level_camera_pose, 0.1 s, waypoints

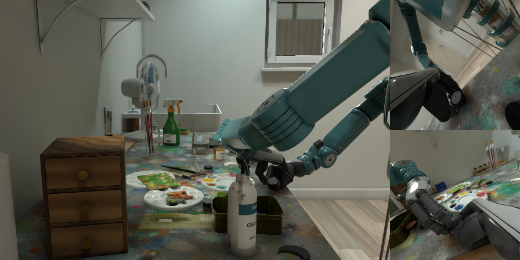R 234 350 1002, -43 44 -79, -88 1 48, 0, tips 14 42 119, 18 49 119, 6 41 64. L 229 329 993, 19 92 34, -94 27 -22, 22, tips 1 -29 121, 25 -67 124, 5 -65 125. Camera 1122, 0 17 99, 100 0 0
R559587500457544421412501548000t500500500i500500500m500500500 L557582498519592534406527478022t500500500i500500500m500500500

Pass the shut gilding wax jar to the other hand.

R558587500458545421412500547000t506522488i504479487 L557583498518593533406526477007t516469488i496518494m500520491
